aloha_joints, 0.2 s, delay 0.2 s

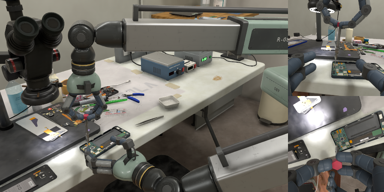R joints 4 94 270 0 -88 162, 763 -215 123, 11 0 -99, -96 -25 -10, 4, tips 0 -12 129, 12 8 131, -12 9 130. L joints -13 66 182 114 -48 -33, 725 -150 66, 57 -82 0, -82 -57 0, 70, tips 0 44 144, 12 -43 145, -12 -43 145. Torso joints 546. Camera 711 415 509, -17 -87 -46, -98 21 -3
[-0.218, 1.148, 0.182, 1.982, -0.837, -0.584, 0.55, 0.000, 0.044, 0.144, 0.012, -0.043, 0.145, -0.012, -0.043, 0.145, 0.064, 1.645, 0.270, 0.003, -1.538, 2.828, 0.03, 0.000, -0.012, 0.129, 0.012, 0.008, 0.131, -0.012, 0.009, 0.130, 0.546]

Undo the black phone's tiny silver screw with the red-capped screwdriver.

[-0.218, 1.148, 0.183, 1.982, -0.837, -0.584, 0.55, 0.000, 0.044, 0.144, 0.012, -0.043, 0.145, -0.012, -0.043, 0.145, 0.060, 1.643, 0.269, -0.003, -1.537, 2.145, 0.00, 0.000, -0.005, 0.125, 0.012, 0.002, 0.128, -0.012, 0.002, 0.125, 0.546]
